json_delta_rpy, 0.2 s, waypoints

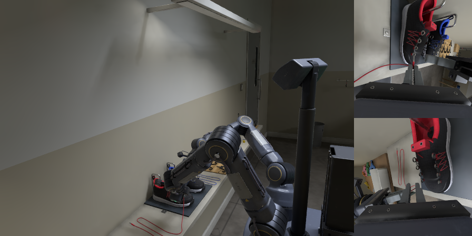R 490 21 127, 15 65 -75, -3 -75 -66, 12. L 460 71 112, 18 -70 -69, -1 -70 71, 4. Base. Camera -27 975 719, 47 -85 -23, -88 -48 -4

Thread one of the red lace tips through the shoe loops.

{"right": {"position": {"x": 0.1, "y": -9.6, "z": 2.8}, "rotation": {"roll": -4.4, "pitch": -3.5, "yaw": 7.1}}, "left": {"position": {"x": 2.8, "y": 1.1, "z": -3.6}, "rotation": {"roll": 2.3, "pitch": -5.7, "yaw": -5.6}, "grip": 0.00}, "base": {"forward": 0.1, "left": 0.2, "turn_left": 0.0}}
